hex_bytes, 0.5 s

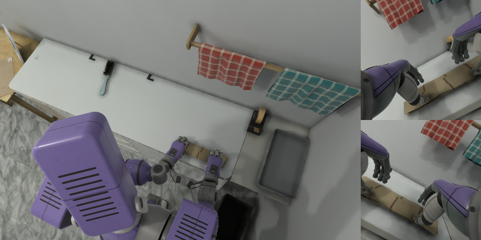R 59 1132 233, 5 89 46, 36 -44 82, 34, tips 15 22 124, 21 71 125, 4 71 125, -12 71 122. L -67 1131 288, 30 89 35, -36 44 -82, 34, tips 15 -22 124, 21 -71 126, 4 -71 125, -13 -71 122. Base. Camera 1965, -8 93 36, 100 8 0

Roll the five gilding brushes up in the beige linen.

8167C6748A5180485DA7680080080080080080080080080080080080081582B74C5C87F37B2A57800800800800800800800800800800800800800800800
